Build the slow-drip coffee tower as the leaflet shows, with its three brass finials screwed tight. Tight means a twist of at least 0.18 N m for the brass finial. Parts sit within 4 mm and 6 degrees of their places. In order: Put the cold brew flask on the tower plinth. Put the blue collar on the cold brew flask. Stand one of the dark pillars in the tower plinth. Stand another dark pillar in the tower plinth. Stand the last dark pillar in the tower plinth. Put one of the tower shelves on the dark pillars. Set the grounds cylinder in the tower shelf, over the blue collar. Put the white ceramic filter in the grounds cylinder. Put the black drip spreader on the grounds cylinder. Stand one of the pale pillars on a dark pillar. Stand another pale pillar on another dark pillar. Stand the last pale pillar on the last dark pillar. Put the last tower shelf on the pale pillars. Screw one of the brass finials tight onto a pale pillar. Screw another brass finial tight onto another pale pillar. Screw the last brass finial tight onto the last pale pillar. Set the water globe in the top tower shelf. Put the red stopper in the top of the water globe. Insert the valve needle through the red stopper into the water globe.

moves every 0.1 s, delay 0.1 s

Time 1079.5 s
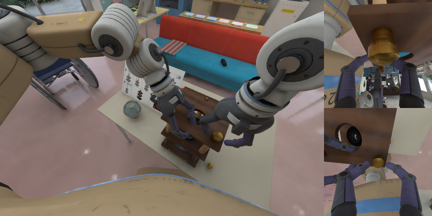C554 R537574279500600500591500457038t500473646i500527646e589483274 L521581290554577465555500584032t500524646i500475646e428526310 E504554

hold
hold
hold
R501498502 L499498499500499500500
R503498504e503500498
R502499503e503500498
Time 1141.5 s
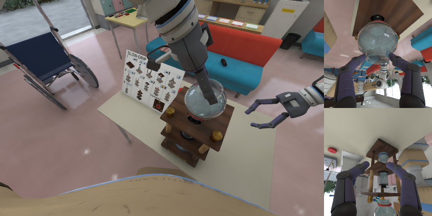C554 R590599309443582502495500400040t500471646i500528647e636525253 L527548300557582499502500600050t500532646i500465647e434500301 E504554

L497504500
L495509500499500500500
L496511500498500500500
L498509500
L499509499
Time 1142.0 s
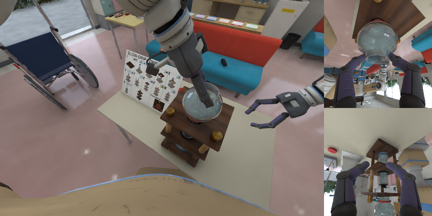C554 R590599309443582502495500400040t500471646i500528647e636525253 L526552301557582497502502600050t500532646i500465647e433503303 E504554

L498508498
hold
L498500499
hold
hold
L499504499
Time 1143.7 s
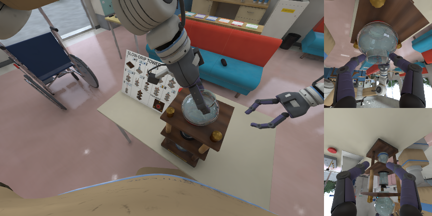C554 R590599309443582502495500400040t500471646i500528647e636525253 L527558301557582498502502600060t500537646i500461647e433507305 E504554

L494484499t500509500i500493500
L492480499501499500500
L489480500
L482484502501498501500
L474490505500496501500
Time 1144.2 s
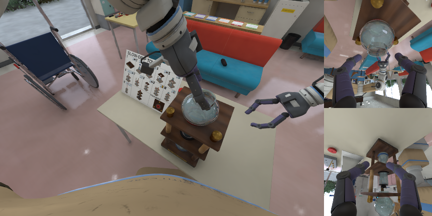C554 R590599309443582502495500400040t500471646i500528647e636525253 L523550301557582499501500600081t500549646i500452647e430503303 E504554

L462501509500494502500
L452512513500494502500
L446521515500493502500
L444526516499493502500
L444529516499493502500
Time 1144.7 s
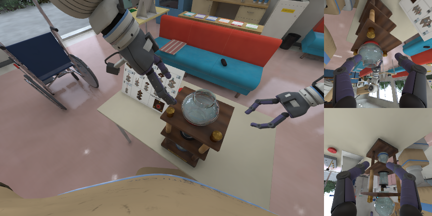C554 R590599309443582502495500400040t500471646i500528647e636525253 L501555308555584506489500599081t500549646i500452647e413506302 E504554

L445530516500493502500e454522489
L445531516500494503500e456521485
L445531515500494503500
L444533516499493502500
L446531515499493502500
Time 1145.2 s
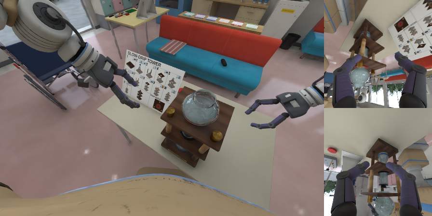C554 R590599309443582502495500400040t500471646i500528647e637526253 L473571317551585512478500598081t500549646i500452647e388519296 E504554

L451529514500493502500
L459524511500494502500
L470517508500495502500
L479511505500495502500
L490504502
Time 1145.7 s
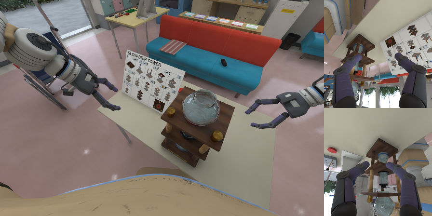C554 R590599309443582502495500400040t500471646i500528647e637526253 L452584323547587516468500595081t500549646i500452647e374529285 E504554

L496501500
hold
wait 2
B500502496
B499505489
B499508481
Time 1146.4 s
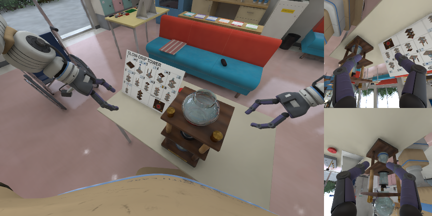C554 R590599309443582502495500400040t500471646i500528647e636525253 L450585324546587517466500594081t500549646i500452647e373529284 E504554

B498512473
B498516464
B498519456
B498522449
B497525443
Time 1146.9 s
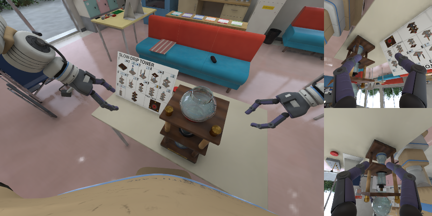C554 R590599309443582502495500400040t500471646i500528647e637526253 L450585324546587517466500594081t500549646i500452647e372529284 E504554

B497528436
B497530430
B497532426
B496534422
B496536418
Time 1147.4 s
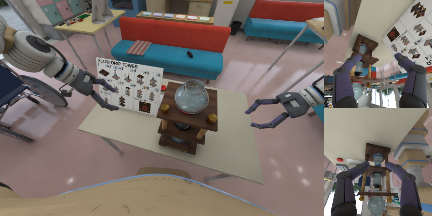C554 R590599309443582502495500400040t500471646i500528647e637526253 L450585324546587517466500594081t500549646i500452647e373529284 E504554

B497537416
B497538414
B497539411
B497539411
B497538413
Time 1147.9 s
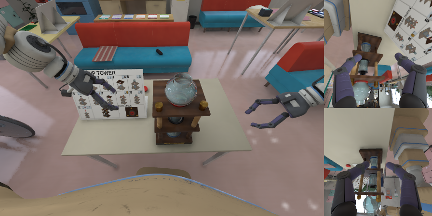C554 R590599309443582502495500400040t500471646i500528647e637526253 L450585324546587517466500594081t500549646i500452647e373529284 E504554

B496537416
B496536417
B497536419
B497534423
B497532427
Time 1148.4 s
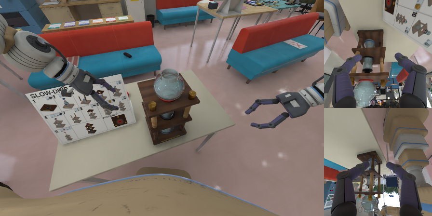C554 R590599309443582502495500400040t500471646i500528647e637526253 L450585324546587517466500594081t500549646i500452647e373529284 E504554

B497530432
B497527438
B497524445
B498521451
B498518458
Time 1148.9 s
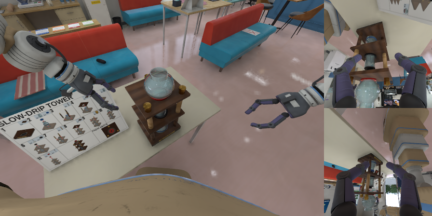C554 R590599309443582502495500400040t500471646i500528647e637526253 L450585324546587517466500594081t500549646i500452647e373529284 E504554

B498515466
B499511475
B499507484
B499503492
hold
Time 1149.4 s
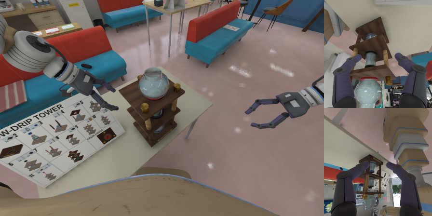C554 R590599309443582502495500400040t500471646i500528647e637526253 L450585324546587517466500594081t500549646i500452647e373529284 E504554

hold
hold
hold
L492503509500498501500
L484507521499496502500
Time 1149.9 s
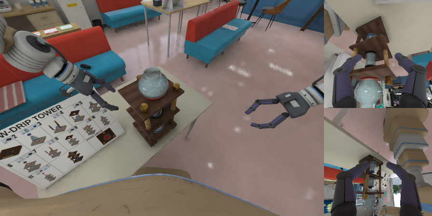C554 R590599309443582502495500400040t500471646i500528647e637526253 L450585324546587517466500594081t500549646i500452647e373529284 E504554

L476511534499494502500
L472513543499492503500
L470515551499489504500
L470516556499487505500
L471518557499486505500
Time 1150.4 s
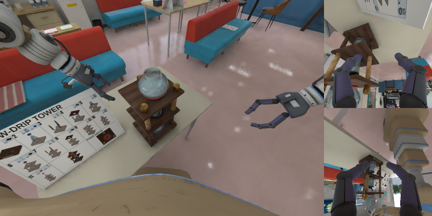C554 R590599309443582502495500400040t500471646i500528647e637525253 L439591342540589519455501590081t500549646i500452647e376531288 E504554

L470521555499486504500
L469525549499486504500
L468529538499486504500
L465534525499486504500
L463537511500487503500
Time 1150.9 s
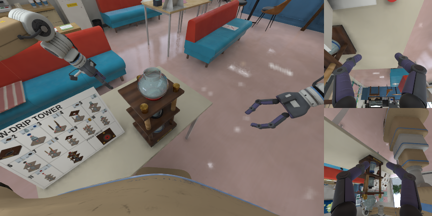C554 R590599309443582502495500400040t500471646i500528647e637526252 L423604369530593523436501577081t500549646i500452647e390533300 E504554

L461542496500488502500
L460548485500487501500
L462550478500487501500
L465549475501488501500
L474542478501491500500
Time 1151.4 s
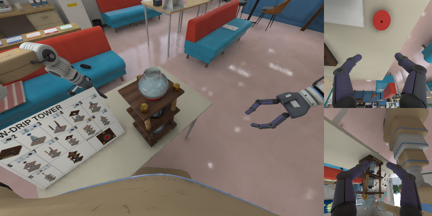C554 R590599309443582502495500400040t500471646i500528647e637526252 L403627367521594527420501561081t500549646i500452647e385545295 E504554

L480537482500493500500
L489527491500496500500
L495519495
L499509498
hold
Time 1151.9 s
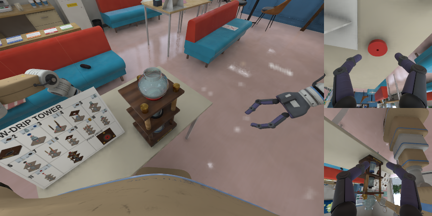C554 R590599309443582502495500400040t500471646i500528647e637525253 L395645360518594529415501552081t500549646i500452647e381554290 E504554

hold
hold
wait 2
L501498499
hold
hold
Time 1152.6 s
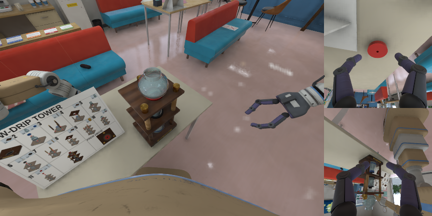C554 R590599309443582502495500400040t500471646i500528647e637526252 L395646360518594529415500552081t500549646i500452647e382555290 E504554

hold
L501507500t500494500i500504500
L502516501
L503519501
L502514501t500498500i500504500
L501507500500499501500i500504500
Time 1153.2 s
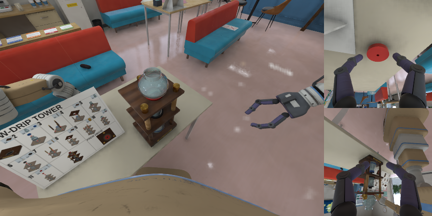C554 R590599309443582502495500400040t500471646i500528647e637525252 L395651361518594529415501552073t500544646i500455647e385558292 E504554

Lt500496500i500504500
Lt500496500i500505500
Lt500495500i500505500
Lt500495500i500505500
Lt500495500i500505500
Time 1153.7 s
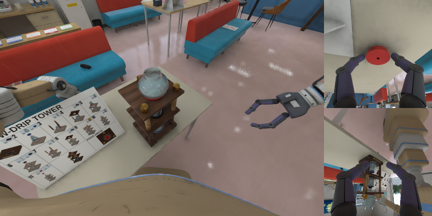C554 R590599309443582502495500400040t500471646i500528647e637526252 L396653361517594529414500551062t500539646i500461647e387559293 E504554

Lt500495500i500505500
Lt500499500i500501500
Lt500492499i500512498
Lt500483496i500525493
Lt500476493i500536488
Li500534488
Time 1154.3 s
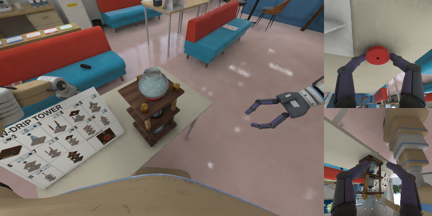C554 R590599309443582502495500400040t500471646i500528647e637526252 L395653361517594529414500551053t500535646i500465647e387559293 E504554

L500495498t500475493i500535488
L501487499
L503477501500502500500e496486502
L509468505500505500500e499480506
L516459509500509500500
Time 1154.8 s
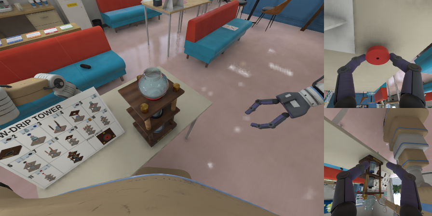C554 R590599309443582502495500400040t500471646i500528647e637526252 L396649362517594529415500552051t500534646i500466646e385556292 E504554

L525451515500514500500
L531446518499517500500
L536443518499518500500
L539441514500519500500
L542442506500518500500
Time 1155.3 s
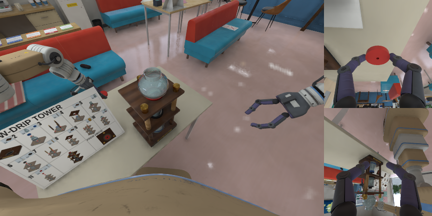C554 R590599309443582502495500400040t500471646i500528647e637525252 L409625370524594524429500571051t500534646i500466646e391543300 E504554

L543445496499517500500
L545446487499516500500
L545447480500515500500e507466499
L543450476500513500500e505461495
L544450474499513499500e510461495
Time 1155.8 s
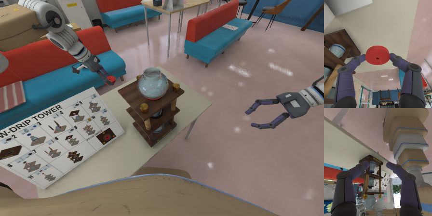C554 R590599309443582502495500400040t500471646i500528647e637526252 L431597368529594516453499588051t500534646i500466646e399526303 E504554

L544450473499512499500e515462495
L543450473499512499500e518461493
L542450472499511499500e521461491
L542450471499511499500e524464490
L542450470499511499500e527466489
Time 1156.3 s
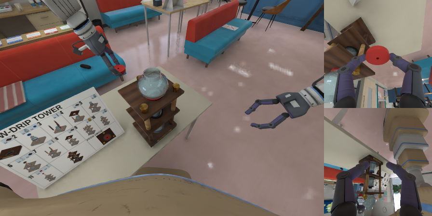C554 R590599309443582502496500400040t500471646i500528647e637526252 L453571355532594510473499596051t500534646i500466646e404505299 E504554

L542451469499511499500e529468488
L542452467499511499500e530468485
L542458466500510499500e529473486
L541469465500509499500
L538482467499508499500
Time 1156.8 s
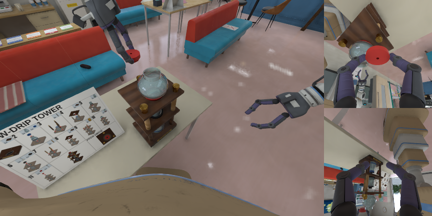C554 R590599309443582502496500400040t500471646i500528647e636526253 L475547339534594504491499600051t500534646i500466646e417488292 E504554

L534494470499507500500
L524505478499505500500
L513510487500503499500
L504510494
hold
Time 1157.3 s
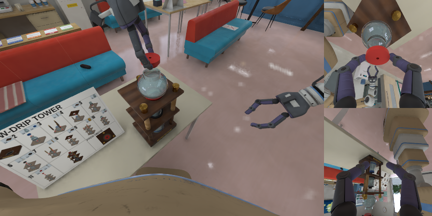C554 R590599309443582502495500400040t500471646i500528647e636525253 L490545327534594500501499600051t500534646i500466646e423487291 E504554

hold
hold
hold
hold
L497500499
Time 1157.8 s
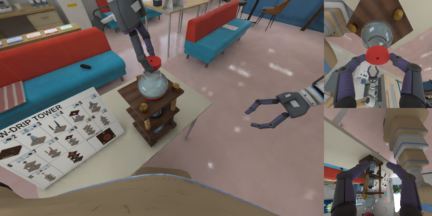C554 R590599309443582502495500400040t500471646i500528647e636525253 L491547327534594500502499600051t500534646i500466646e422488292 E504554

hold
hold
L498499498
hold
hold
L499504499500500501500
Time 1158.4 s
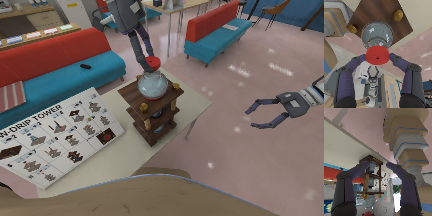C554 R590599309443582502495500400040t500471646i500528647e636525253 L490547327534594500502499600051t500534646i500466646e421488292 E504554

L499509499
L499511499
L499510499
L499509499500500500500
L499508498
